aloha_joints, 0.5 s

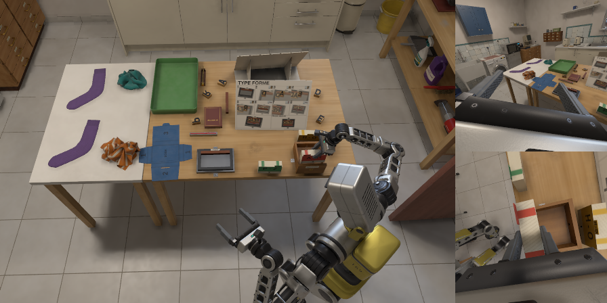R joints 41 68 -28 118 -93 86 -9, 419 -272 156, 27 32 -91, 76 -65 0, 36. L joints -11 71 68 142 -113 71 18, 368 364 448, 100 1 -7, -2 -94 -33, 110. Torso joints 389. Base. Camera 42 670 1651, 39 -35 -85, -67 -74 0
[-0.195, 1.241, 1.179, 2.486, -1.970, 1.240, 0.308, 1.00, 0.717, 1.190, -0.484, 2.067, -1.630, 1.509, -0.161, 0.33, 0.389, 0.000, 0.000, 0.000]

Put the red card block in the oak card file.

[-0.195, 1.240, 1.179, 2.485, -1.971, 1.239, 0.307, 1.00, 0.675, 1.179, -0.508, 2.064, -1.676, 1.465, -0.162, 0.00, 0.389, 0.000, 0.000, 0.000]
